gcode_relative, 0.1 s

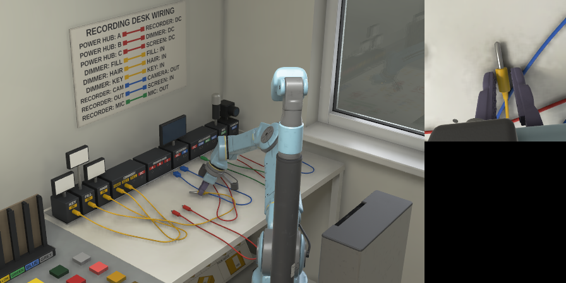R 631 -368 17, 38 27 -89, 59 -81 0, 18. Base. Camera -699 1230 1155, 57 -71 -41, -78 -63 1

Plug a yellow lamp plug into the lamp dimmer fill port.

G91 G1 X-0.8 Y-0.5 Z0.0
